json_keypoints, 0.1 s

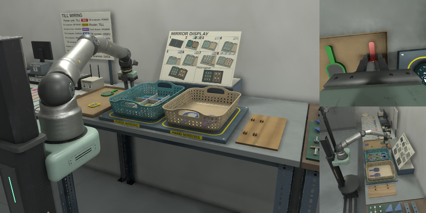R 750 208 14, 14 0 -99, -1 -100 0, 30. Base. Camera -583 -751 479, 82 47 -33, 48 -87 -4
{"arm": {"points": [733.4, 208.3, 133.1, 750.2, 233.4, 14.3, 749.9, 183.2, 14.2]}, "base": [0.0, 0.0, 0.000]}

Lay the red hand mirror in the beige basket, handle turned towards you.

{"arm": {"points": [733.6, 208.1, 122.4, 750.2, 233.4, 3.5, 750.2, 183.2, 3.5]}}
